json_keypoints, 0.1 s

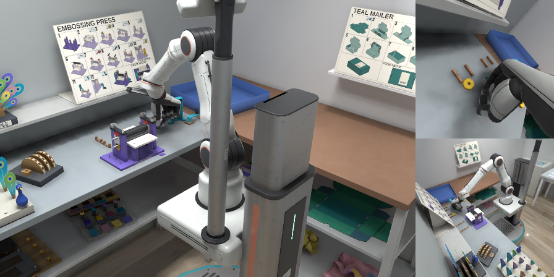R 608 -228 17, 0 0 -100, 41 -91 0, 8, tips 24 44 154, 25 86 157, 9 61 96, -14 58 86, -30 57 77. Base. Camera -752 971 889, 60 -66 -46, -73 -68 2
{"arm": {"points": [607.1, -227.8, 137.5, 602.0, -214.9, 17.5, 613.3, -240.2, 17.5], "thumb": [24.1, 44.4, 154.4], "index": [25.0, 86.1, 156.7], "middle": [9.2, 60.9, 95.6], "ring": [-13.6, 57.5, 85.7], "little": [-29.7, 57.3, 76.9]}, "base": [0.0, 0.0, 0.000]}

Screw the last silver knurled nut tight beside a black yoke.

{"arm": {"points": [598.8, -209.2, 177.3, 594.5, -200.0, 57.3, 603.8, -217.7, 57.3], "thumb": [24.8, 48.3, 153.6], "index": [25.7, 82.3, 155.2], "middle": [9.2, 61.4, 91.4], "ring": [-14.1, 58.4, 81.6], "little": [-29.8, 58.2, 73.9]}}
